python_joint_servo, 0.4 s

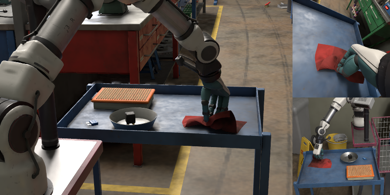R joints -68 45 -21 91 -143 -28 146, 649 457 35, -13 -22 -97, 49 83 -26, 0, tips 17 35 123, 18 50 125, 3 45 125, -13 47 122. Camera 727 -925 576, -18 93 -32, 98 18 -3
arm.servo_j([-1.191, 0.783, -0.371, 1.590, -2.499, -0.488, 2.552])
arm.gripper.move(0.000)
arm.move_thumb(0.017, 0.035, 0.123)
arm.move_index(0.018, 0.050, 0.125)
arm.move_middle(0.003, 0.045, 0.125)
arm.move_ring(-0.013, 0.047, 0.122)

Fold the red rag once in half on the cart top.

arm.servo_j([-1.206, 0.850, -0.415, 1.463, -2.575, -0.670, 2.618])
arm.move_thumb(0.019, 0.060, 0.112)
arm.move_index(0.019, 0.035, 0.118)
arm.move_middle(0.005, 0.039, 0.121)
arm.move_ring(-0.013, 0.048, 0.122)
